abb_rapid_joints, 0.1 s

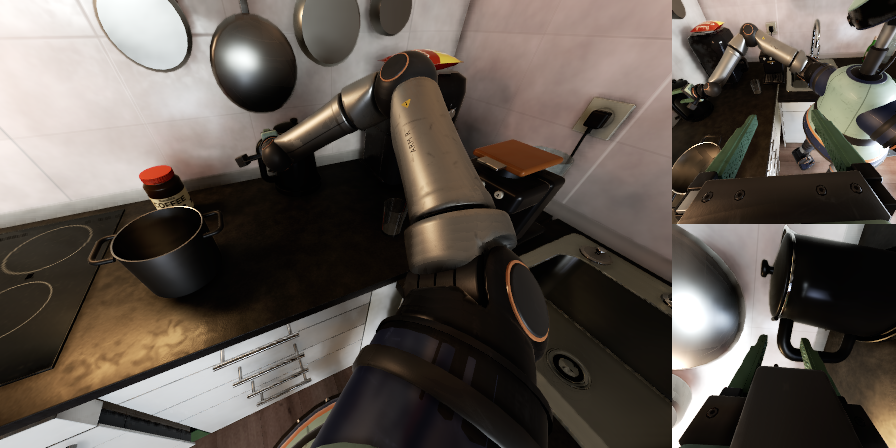R joints -50 136 21 90 -155 52 27, 648 -494 205, 80 -55 -23, -24 6 -97, 48. L joints 96 35 -48 87 -33 92 -37, 333 58 420, -42 -79 -44, -89 45 2, 80. Torso joints 362. Camera 89 -68 479, 43 -60 -67, -81 -59 0
T_ROB_R: MoveAbsJ [-49.6,136.2,21.3,90.1,-155.4,51.5,27.0], vmax, fine, tool0;
T_ROB_R: g_MoveTo 48.0;
T_ROB_L: MoveAbsJ [95.8,35.3,-48.1,86.7,-33.5,91.6,-37.3], vmax, fine, tool0;
T_ROB_L: g_MoveTo 80.0;
Set_torso [362.0];

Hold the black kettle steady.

T_ROB_R: MoveAbsJ [-50.2,136.2,21.4,89.0,-155.6,50.7,27.0], vmax, fine, tool0;
